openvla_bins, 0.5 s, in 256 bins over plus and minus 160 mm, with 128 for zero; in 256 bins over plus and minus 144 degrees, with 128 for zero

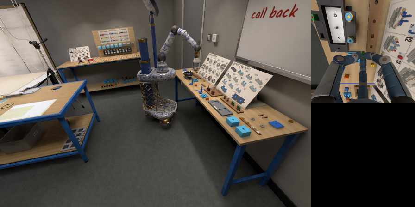R 502 -418 1635, 11 84 54, 94 8 -32, 5, tips 0 -12 146, 9 5 146, -8 5 146. Base. Camera 1392, -9 -84 -53

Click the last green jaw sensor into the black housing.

41 134 148 128 130 130 0 128 128 128 128 128 128 128 128 128 128 128 128
